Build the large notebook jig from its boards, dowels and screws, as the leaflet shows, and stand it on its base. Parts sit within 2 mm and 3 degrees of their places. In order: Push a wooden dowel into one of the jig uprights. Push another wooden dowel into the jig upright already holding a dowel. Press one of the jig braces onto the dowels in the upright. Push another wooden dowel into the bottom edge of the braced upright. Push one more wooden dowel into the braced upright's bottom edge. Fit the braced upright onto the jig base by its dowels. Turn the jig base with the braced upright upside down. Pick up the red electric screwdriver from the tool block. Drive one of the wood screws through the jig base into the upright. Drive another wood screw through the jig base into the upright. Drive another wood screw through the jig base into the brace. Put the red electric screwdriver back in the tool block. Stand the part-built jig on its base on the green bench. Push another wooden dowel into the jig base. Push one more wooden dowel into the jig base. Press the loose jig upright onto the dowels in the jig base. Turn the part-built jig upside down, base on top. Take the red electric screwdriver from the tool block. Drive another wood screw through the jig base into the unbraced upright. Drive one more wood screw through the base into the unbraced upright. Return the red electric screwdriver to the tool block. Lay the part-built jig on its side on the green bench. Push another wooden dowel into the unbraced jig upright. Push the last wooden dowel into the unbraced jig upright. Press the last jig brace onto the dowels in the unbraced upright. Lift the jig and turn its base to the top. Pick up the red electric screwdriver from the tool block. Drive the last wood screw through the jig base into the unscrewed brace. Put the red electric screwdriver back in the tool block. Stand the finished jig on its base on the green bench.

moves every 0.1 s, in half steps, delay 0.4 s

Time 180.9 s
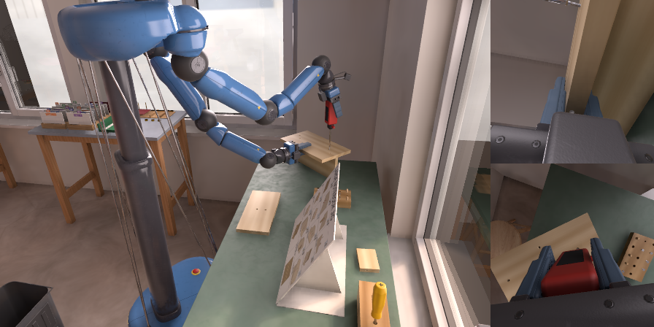C527 R589636621533594509528500404046e510612573 L563678634585501552500600499019e448633618

R501530498
R501530498
hold
R501530498
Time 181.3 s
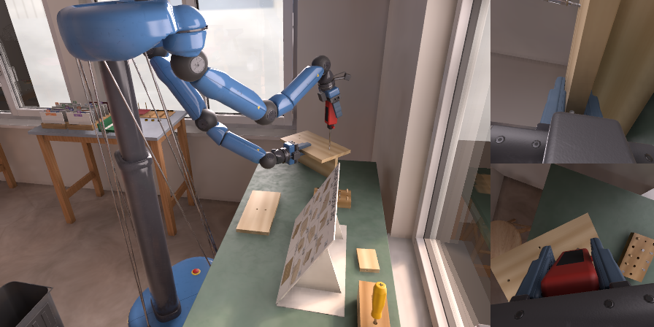C527 R589636621533594510528500404046e510612573 L563678634585501552500600499019e449633618

hold
R501530498
hold
R501530498
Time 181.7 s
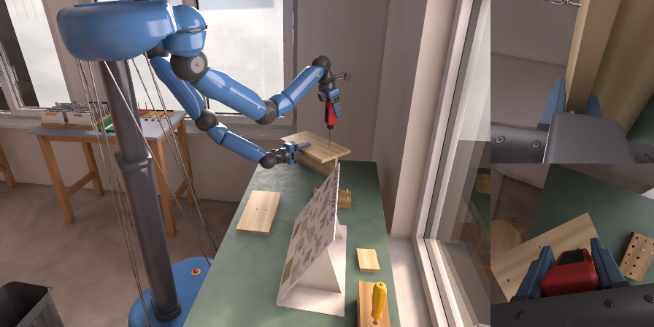C527 R589636621532594509528500404046e510612573 L563678634585501552500600499019e449633618

hold
R501530498
hold
R500530500
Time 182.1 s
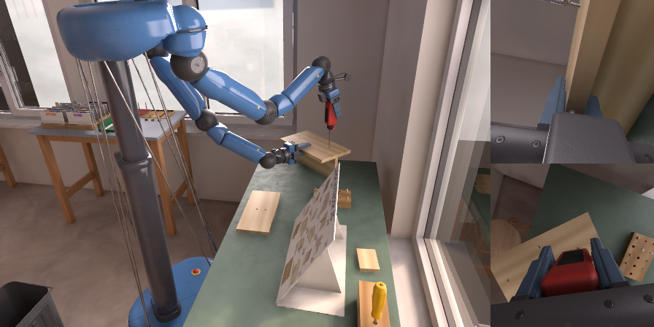C527 R589637621532594510528500404046e510612573 L563678634585501552500600499019e449633618

hold
R501530498
R501530498
hold
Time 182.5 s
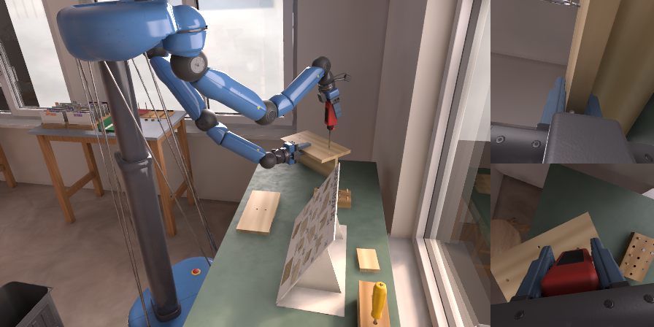C527 R589637621532594510528500404046e510612573 L563678634585501552500600499019e449633618

R501530498
hold
R501530498
hold
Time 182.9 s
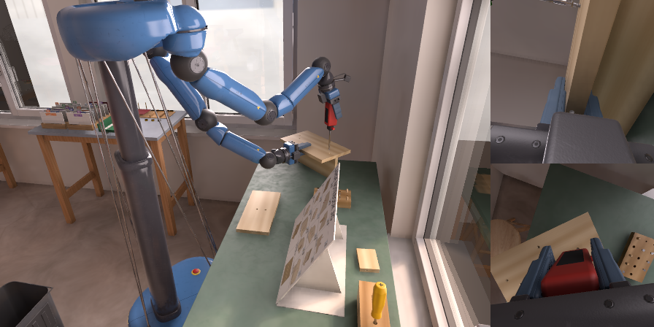C527 R589637621532594510528500404046e510612573 L563678634585501552500600499019e449633618

R501530498
hold
R501530498
hold
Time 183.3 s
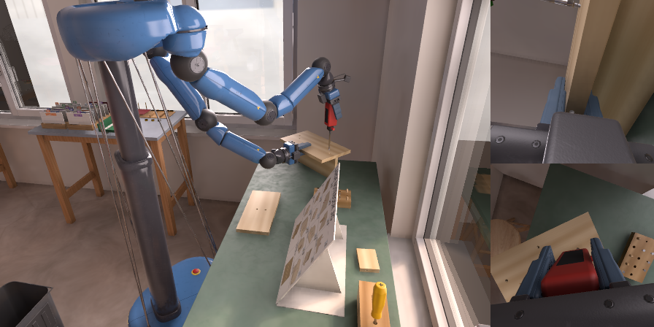C527 R589638621532594510529500404046e510612573 L563678634585501552500600499019e449633618

R501530498
hold
R501530498
hold
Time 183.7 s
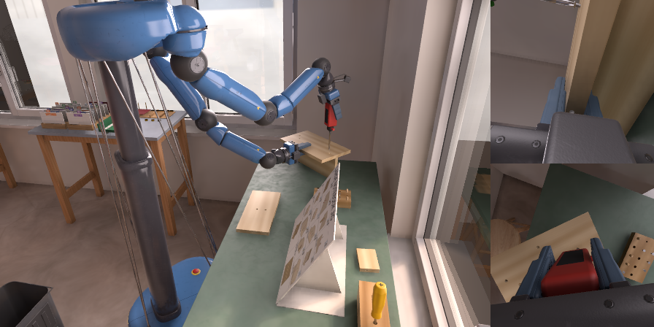C527 R589638621532594510529500404046e510612573 L563678634585501552500600499019e449633618

hold
R501530498
hold
R501530498
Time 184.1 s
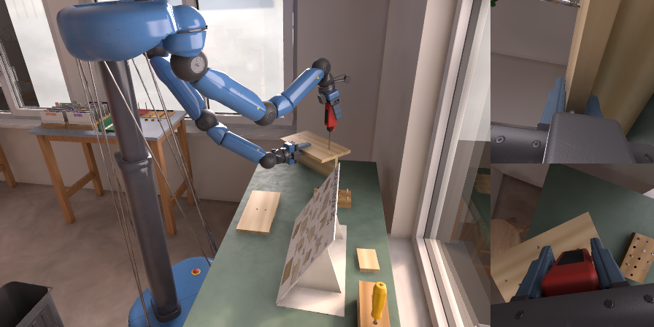C527 R589638621532594510529500404046e510613572 L563678634585501552500600499019e449633618

hold
hold
R501530498
hold
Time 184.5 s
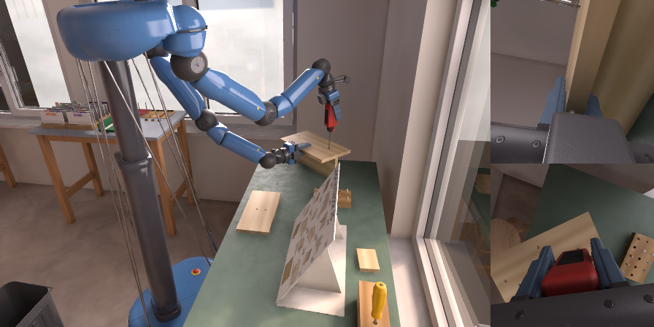C527 R589639621532594510529500404046e509613572 L563678634585501552500600499019e449633618

R501530498
hold
R501530498
hold
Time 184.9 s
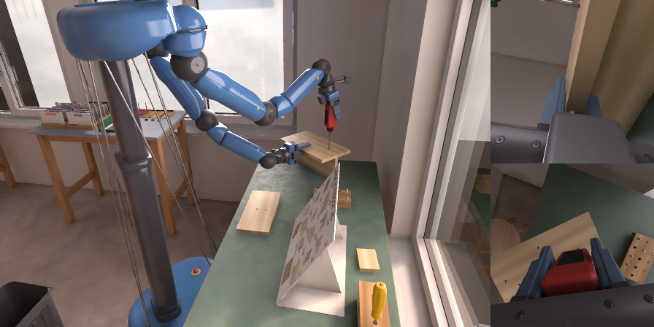C527 R589639621532594510529500404046e509613572 L563678634585501552500600499019e449633618

R501530498
hold
hold
hold
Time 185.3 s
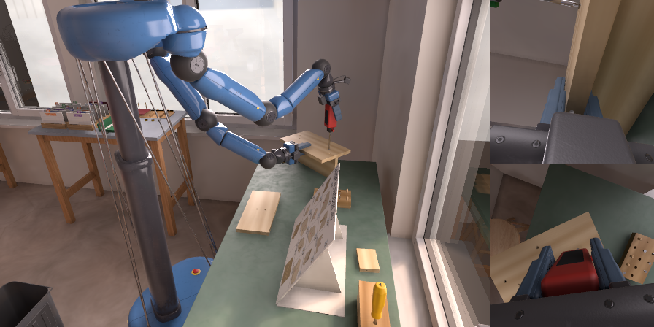C527 R589639621532594510529500404046e509613572 L563678634585501552500600499019e449633618

hold
hold
R501528498
hold
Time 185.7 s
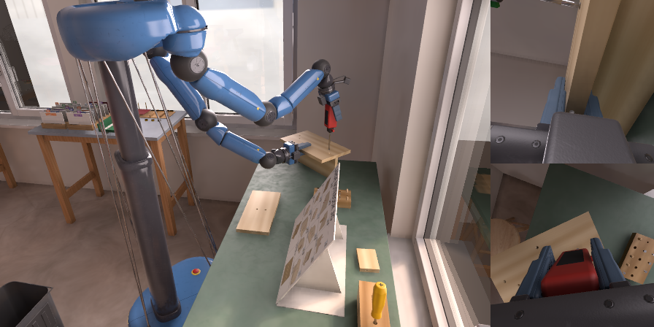C527 R589640621532594510529500404046e509613572 L563678634585501552500600499019e449633618

R501530498
hold
R501530498
hold
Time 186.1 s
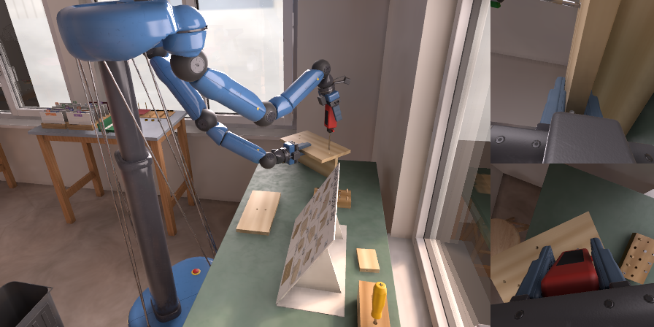C527 R589640621532594510529500404046e509613572 L563678634585501552500600499019e449633618

R501530498
hold
hold
hold
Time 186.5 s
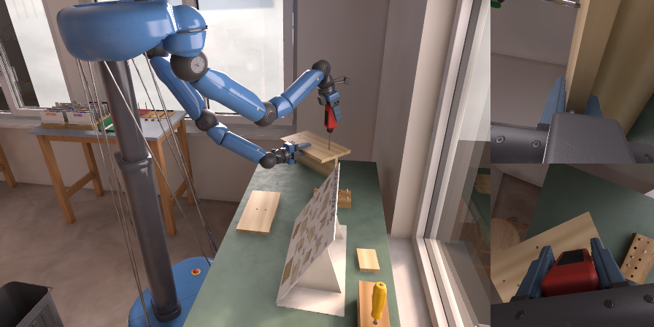C527 R589640621532594510530500405046e509613572 L563678634585501552500600499019e449633618

hold
R501532498
hold
R501530498
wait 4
R501516498
R499502497
R499492497
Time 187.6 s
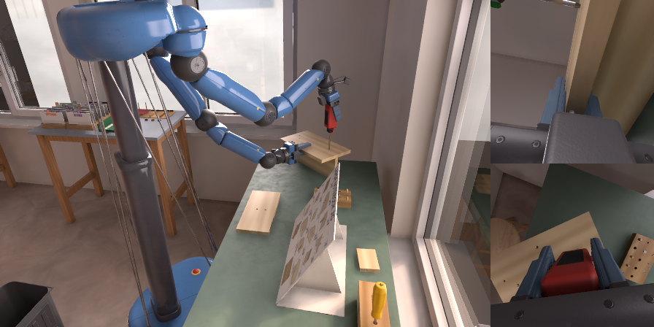C527 R589640621532594510530500405046e509613572 L563678634585501552500600499019e449633618

R499482497
R499470488500502500500
R500462478500506500500
R499468453500516500500
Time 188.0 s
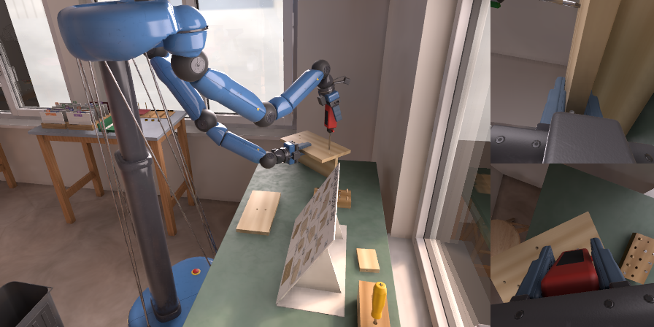C527 R589639621533594510528500404046e509614572 L563678634585501552499600499019e448634618

R501478428500524500500
R501488406500530500500
R500496390500536500500
R499504387500536500500
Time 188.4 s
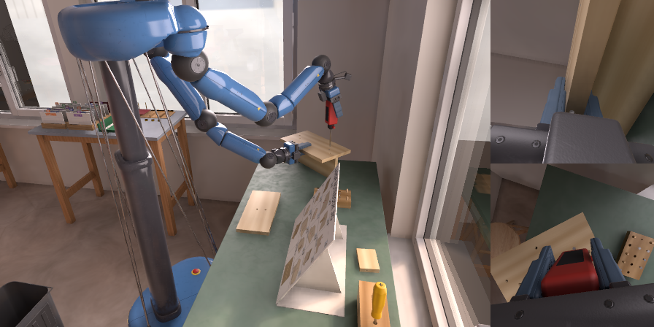C527 R589633615534594507522500402046e510613571 L563678634585501552499600499019e448633618

R499512392497536501500
R499528401497534501500
R499546410500530500500
R500562421500526500500
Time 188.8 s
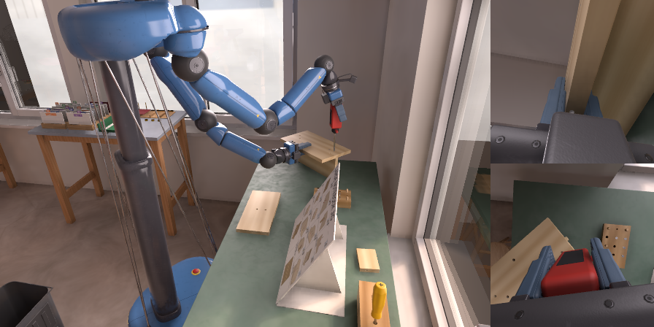C527 R589632593535594499497500400046e509619562 L563678634585501552499600499019e448633618

R499570432500522500500
R500566448500516500500
R498554465500512500500
R497534483
